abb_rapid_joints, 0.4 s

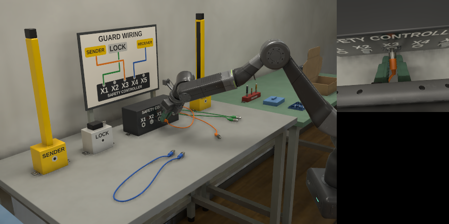R joints 5 49 58 -25 45 44, 787 -187 54, 47 -34 -82, -58 -81 0, 13. Torso joints 311. Base. Camera 571 1284 569, 13 -94 -31, -99 -12 -3
MoveAbsJ [4.8,48.6,58.1,-25.1,44.8,44.2], vmax, fine, tool0;
g_MoveTo 13.3;
Set_torso [310.6];
Set_base [0.0,0.0,0.0];

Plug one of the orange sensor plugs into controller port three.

MoveAbsJ [5.4,50.3,54.9,-24.1,45.6,42.6], vmax, fine, tool0;
g_MoveTo 0.4;
